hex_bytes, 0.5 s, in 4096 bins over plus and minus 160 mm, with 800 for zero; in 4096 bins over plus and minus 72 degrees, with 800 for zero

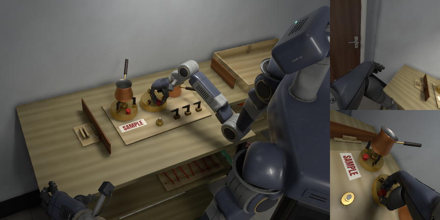R 51 986 1160, 1 100 0, -88 1 47, 15, tips 15 31 124, 24 62 125, 6 62 125, -10 42 56, -22 41 51. L -188 783 524, -4 62 78, 97 20 -11, 96, tips 15 12 123, 21 -106 124, 4 -106 125, -13 -107 122, -28 -104 102. Base. Camera 1052, 5 67 74, 100 -8 0

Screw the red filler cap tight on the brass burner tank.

7FE7FF7FE7FF80CE92FED8008008008007F07FA80080080080180E7FD8008008007FC7FE7FF800800800000800800800800800800800800800800800800800800800800800800
